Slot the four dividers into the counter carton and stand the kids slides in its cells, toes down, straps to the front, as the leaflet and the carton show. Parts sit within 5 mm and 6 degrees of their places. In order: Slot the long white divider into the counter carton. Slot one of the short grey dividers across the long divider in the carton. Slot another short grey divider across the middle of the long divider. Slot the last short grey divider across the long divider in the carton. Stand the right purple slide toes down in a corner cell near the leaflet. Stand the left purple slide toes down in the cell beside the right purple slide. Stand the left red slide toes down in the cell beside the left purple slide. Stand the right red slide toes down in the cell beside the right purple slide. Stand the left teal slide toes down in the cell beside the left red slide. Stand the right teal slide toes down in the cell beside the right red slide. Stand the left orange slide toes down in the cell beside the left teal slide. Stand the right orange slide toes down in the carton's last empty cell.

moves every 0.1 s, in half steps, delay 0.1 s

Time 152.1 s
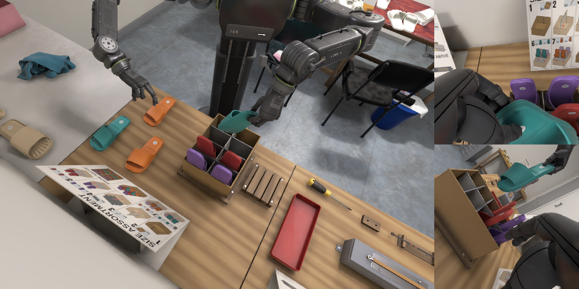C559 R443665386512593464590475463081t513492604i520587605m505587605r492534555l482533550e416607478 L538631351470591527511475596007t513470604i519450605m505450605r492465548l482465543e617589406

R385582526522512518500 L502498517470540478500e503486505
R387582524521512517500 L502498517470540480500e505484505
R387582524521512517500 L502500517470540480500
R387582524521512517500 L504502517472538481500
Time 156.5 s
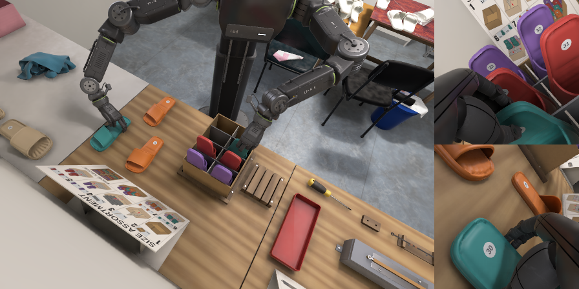C559 R407718393492599485585500448066t513502604i520580605m505581605r492535548l482534543e422634461 L539675350489599505551501586007t511471604i520451605m505450605r491464547l481465543e619610404

L501506502t503484495
L501506502
L501504502e497498497
hold
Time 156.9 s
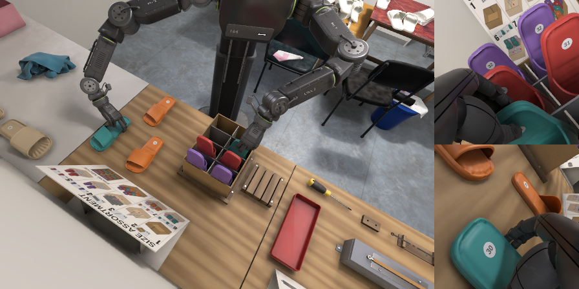C559 R407718393492599485585500448066t513502604i520580605m505581605r492535548l482534543e422634461 L539676350488599505550502586007t512471605i520451605m505450605r491464547l481465543e620611404

hold
hold
hold
L500502500502500499500
L500502500502498499500
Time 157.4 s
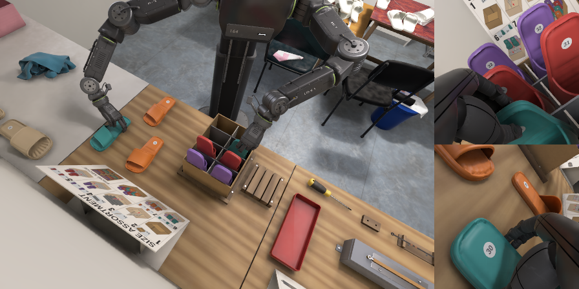C559 R407718393492599485585500448066t513502604i520580605m505581605r492535548l482534543e422634461 L539676350488599506550501586007t512471605i520451605m505450605r491464547l481465543e619610403

hold
L500500498502496499500
hold
hold
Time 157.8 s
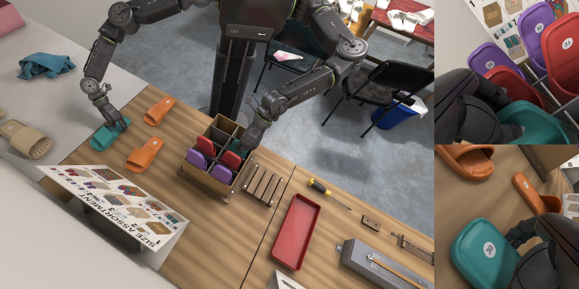C559 R407718393492599485585500448066t513502604i520580605m505581605r492535548l482534543e422634461 L538676350489599507549500587007t512471605i520451605m505450605r491464547l481465543e618610403

hold
hold
R501466502 Lt502488496i499506498m500505498
R502430500 Lt501496499i500502499m500502499
R507392496 Lt500501500i500499500m500499500
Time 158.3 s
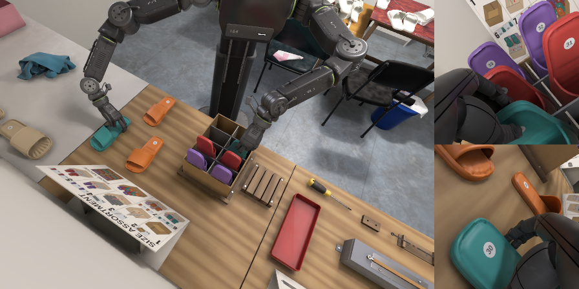C559 R407717393491599485585500448066t513502604i520580605m506581605r492535548l482534543e421631463 L538676350489599507549499587008t513471605i520451605m505450605r491464547l481465543e618610403

R522374487498502500500 Lt500501500i500499500m500499500
R547380466499504498500 Lt500502500i500498500m500498500
R575398446498506493500 Lt500502500i500498500m500497500
R596416433497512489500 L501500502t500506500i500495500m500494500r500501501l500500501
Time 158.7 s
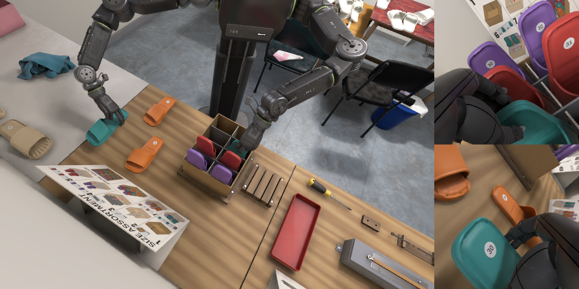C559 R411699390491599485585500447066t513502604i520580605m506581605r492535548l482534543e418621467 L538676350489599507549499587012t513473605i520449605m505448605r491464547l481465543e618610403

R608426427496516485500 Lt500509500i500491500m500491500r500500503l500500502
R613424433495522480500 Lm500494500r500501504l500501503
R614420437493528478500 L503494503l501502505
R614412443492532475500 L506466501m500499500r501502504
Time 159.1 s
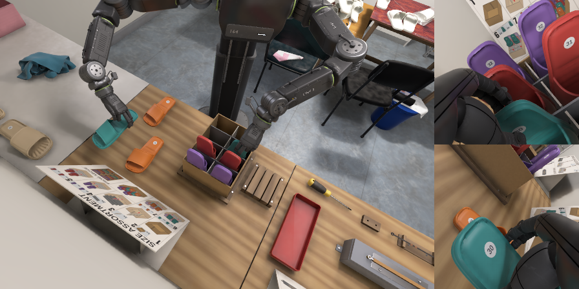C559 R427688379497599484579492439066t513502604i520580605m506581605r492535548l482534543e418620466 L538676350489599507549499587029t512481605i520440605m506440605r491465550l481465546e618610403

R613408449492534473500 L509436498r500501504l500500502
R612404455491536469500 L509406496503494505500r500501503l500500501
R609402456491538469500 L507394496506488508500l500500501e511450507
R608400460490540467500 L499404498513478513500r500500501e503456505
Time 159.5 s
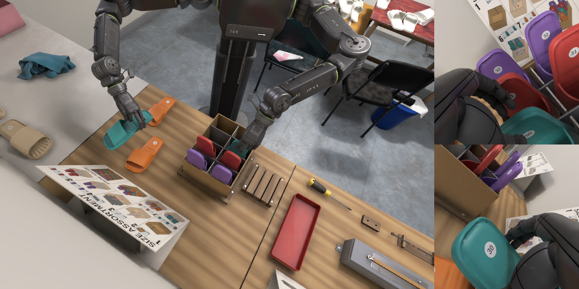C559 R444674370507598480565480426066t513502604i520580605m506581605r492535548l482534543e417618466 L539667349488599507547499588030t512482605i520440605m506439605r491466555l482467549e620605404

R606398462490540467500 L492422498517468516500
R605398464490540465500 L488438497520462519500
R605398466490542465500 L488448499520460519500
R605400466490542467500 L485450501522460522500
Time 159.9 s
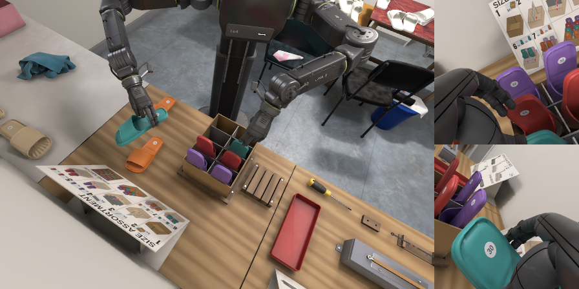C559 R460659364518594473543467416066t513502604i520580605m506581605r492535548l482534543e418617464 L538654348478597513533495594031t512482605i520440605m506439605r491466555l482467550e620600404

R607400466490542467500e512510451 L485452501522460522500
R605398466490542467500e519520437 L485452501522458522500
R605396464488542466500e524524428 L485452501522458522500
R605396464488542466500 L485452503522458522500
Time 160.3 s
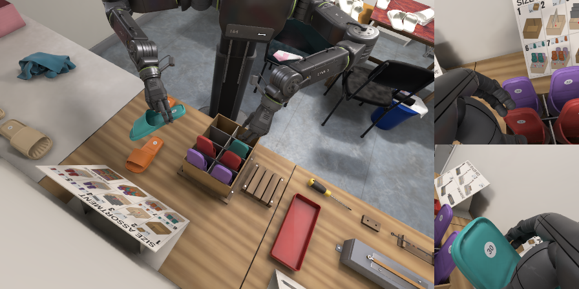C559 R477644358527589464518458411066t513502604i520580605m506581605r492535548l482534543e420620456 L535647348463591517513486598031t512482605i520440605m506439605r491466555l482467550e618598404

R603398465488542466500 L483454504522460522500
R591408471491536471500 L483454504522460522500
R575426477491528477500 L482454506522460522500
R548450487494518484500 L482454506520458521500e484478500
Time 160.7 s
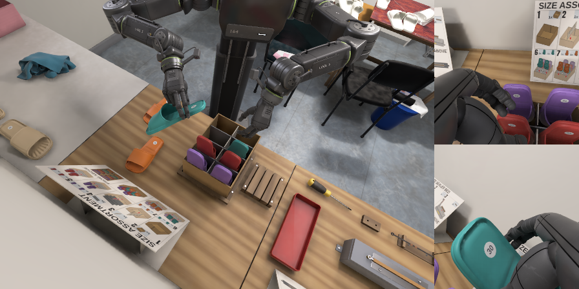C559 R492629352533582453491453412066t513502604i520580605m506581605r492535548l482534543e427624442 L531640348449584518493475597031t512482605i520440605m506439605r491466555l482467550e617596404

L479454509520458521500e485476503
L479456509522458522500
L477456511522460522500
R503498503 L477456511522460522500
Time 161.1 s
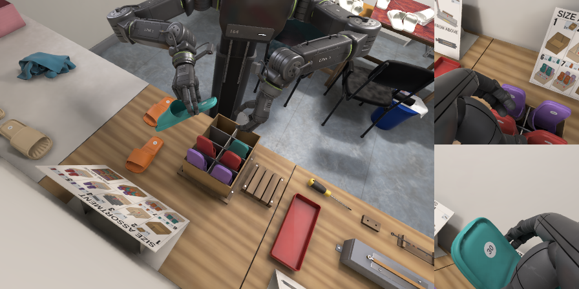C559 R496624350534579449484452414066t513502604i520580605m506581605r492535548l482534543e429625438 L528633349436576514475463590031t512482605i520440605m506439605r491466555l482467550e615592405

R504498501 L477458511522460522500
L477458511522460522500
L474458512522458522500
L474458512522458522500
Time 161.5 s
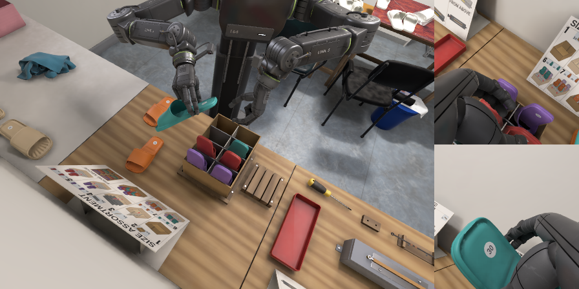C559 R496624350534579449484452414066t513502604i520580605m506581605r492535548l482534543e429625438 L523626350426566507462449578031t512482605i520440605m506439605r491466555l482467550e612589405

L474458514522458522500
L474458514522460522500
L476460515520462521500e475478502
L479466511516466518500
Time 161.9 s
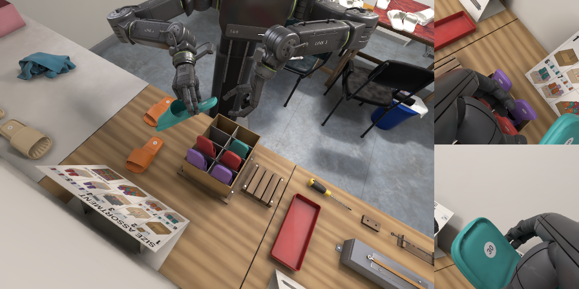C559 R496624350534579449484452414066t513502604i520580605m506581605r492535548l482534543e429625438 L518619351418557497453436561031t512482605i520440605m506439605r491466555l482467550e609587405

L483472510513472515500
L490480508510482511500
hold
hold
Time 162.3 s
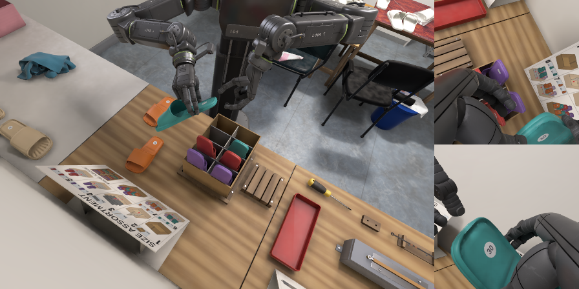C559 R496624350534579449484452414066t513502604i520580605m506581605r492535548l482534543e429625438 L515615352415551489451429550031t512482605i520440605m506439605r491466555l482467550e607584406

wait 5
L503500503
hold
hold
L482506500497498495500
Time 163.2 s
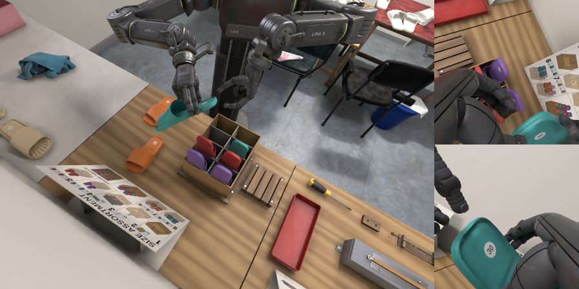C559 R496624350534579449484452414066t513502604i520580605m506581605r492535548l482534543e429625438 L515615352415551488451428549031t512482605i520440605m506439605r491466555l482467550e607584406

L462514495498498491500t500495500i500503500m500503500l501501501
L446524493498498491500t500493500i500505500m500505500
Rt501516500i498491501r500501499l500501499 L446528493i500505500m500505500
L462522497t500494499i500505500m500505500
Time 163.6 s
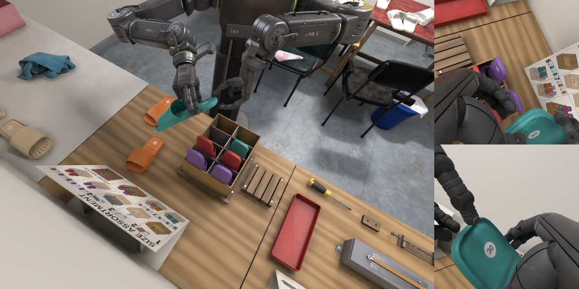C559 R496624350534579449484452414066t513502604i520580605m506581605r492535548l482534543e429625438 L510618351417554487448430549022t513477605i520443605m506443605r491466555l482467550e598585405

L480512499t500494499i500505500m500505500
Lt500495500i500505500m500505500
Li500505500m500505500
Lt500501500i500506500m500505500
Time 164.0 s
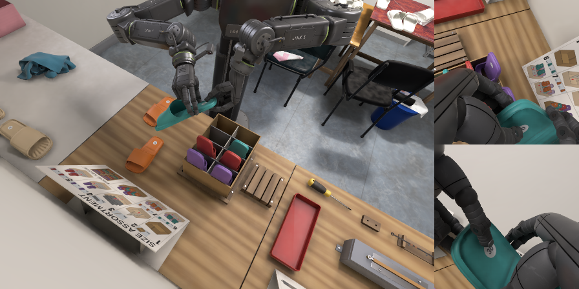C559 R496624350534579449484452414066t514501605i519580605m505580605r492536547l482535542e429625438 L506620350417554487447431549011t513472605i520449606m506449605r491466555l482468550e596586405

Lt500497499i499502499m500501499
Lt501490496i499502498m499502498r500500499l500499498
Rt500512500i500493501m500494500 Lt502483495i499504498m499504498r500500497l500500498
Rt500504500i500498500m500498500 Lt502484495i499506498m500506498l501500498
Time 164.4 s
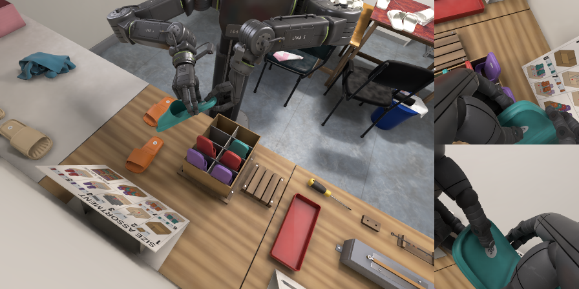C559 R496624350534579449484452414066t513501604i519580605m505580605r492536547l482535542e429625438 L506620350417554487447431549009t513471604i520450605m505450605r491466555l482467549e596586405

Rt500499500i500501500m500501500 Lt502486495m500507497r500500498l501500498
Rt500499500i500501500m500501500 Lt501487495i498508497r500500498
Rt500499500i500502500m500502500 Lr500500498l500500498
Rt500498500i500502500m500503500 Lr500500498l500500498
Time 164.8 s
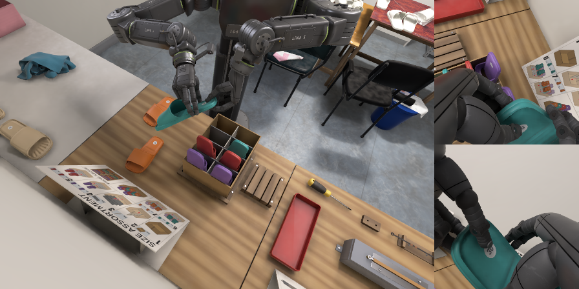C559 R496624350534579449484452414070t513499604i519581605m505582605r492536547l482535542e429625438 L506620350417554487447431549008t513470604i520450605m505450605r492466552l483467547e596586405

Rt500494500i500505500m500506500r500499501l500500501
Rt500491499i500506499m500507500r500498503l500499503 Lr500500498l500500498
Ri501504499m500504500r500499505l501497504
Rl500499503
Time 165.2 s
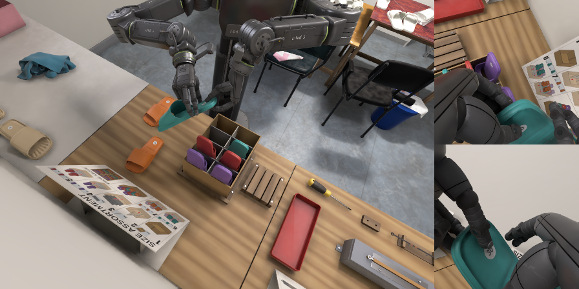C559 R496624350534579449484452414081t513491604i519587605m505589606r492534549l482534544e429625438 L506620350417554487447431549008t512470604i519450605m505450605r492467550l482467545e596586405

Rt499499500r500500502 Lr500499499l500499499
Rr500500502l500500501
Rl500500501
Rr500500502l500500501
Rl500500501 Lr500499499l500499499
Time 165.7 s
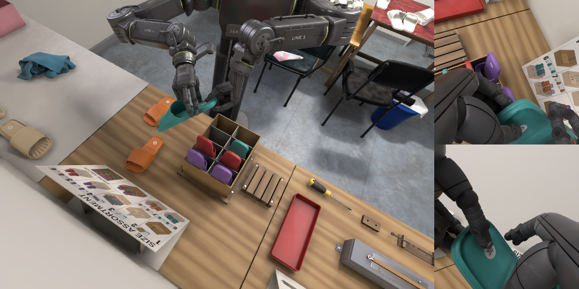C559 R496624350534579449484452414081t513489603i520586605m505589605r492534554l482533548e429625438 L506620350417554487447431549008t512470604i519450605m505450605r492465548l482465543e596586405

Rr500500502l501499503
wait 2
Li500507498r499499499
Ri500503499
R501494506 L505500503498500500500
R491474519 L515512497497506497500
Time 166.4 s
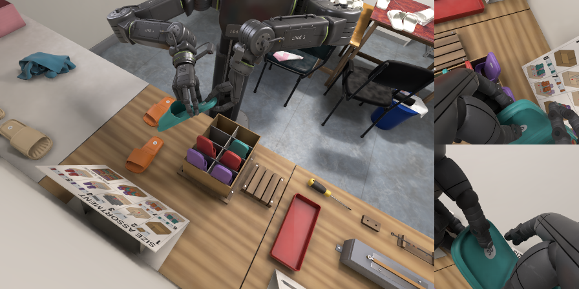C559 R496624350534579449484452414081t512489603i520586605m505589605r492534555l482532550e429625438 L506620350417554487447431549008t512470604i520450605m505450605r491464547l481465543e596586405

R479450536501500502500t500503501i500499500m500498500 L522522493494512492500
R461440552502494507500t500504501 L525524498491522487500
R446450561503488511500t500501501 L523518508486530482500e515502499
R440494553504478517500t500505501i500501500m500497500 L517510516482536479500e510496500
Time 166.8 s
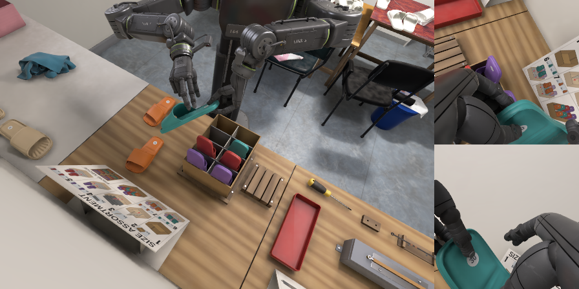C559 R492618355533580450485452413080t513492604i519583606m505587605r492534555l482532550e425620444 L508623350419557491448435555008t512470604i521450605m505450605r491464547l481465543e598588404

R439544539507468524500t500499500i501504499m500499500 L513506522481540477500e510492502
R443582523508462529500 L511504523481540477500
R443602515507460531500t500498500 L511506521481542477500
R446606512507460531500 L512506519481542477500
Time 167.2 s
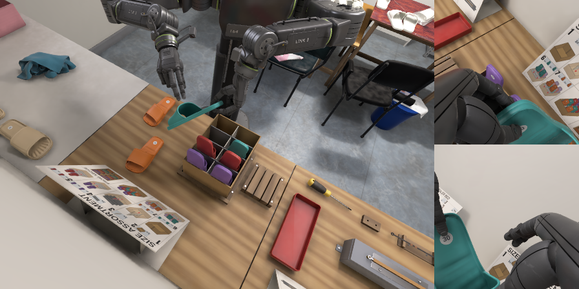C559 R483624361530586458506455411081t513492604i520586605m505586605r492534555l482532550e420617456 L510625353425567501454447571008t512470604i521450605m505450605r491464547l481465543e600586405

R446606512507460531500 L512506519481542477500
R448606512507460531500 L511504521481540477500
R450606513509460531500 L509504523481540477500
R450606513509460533500 L509504521481540477500
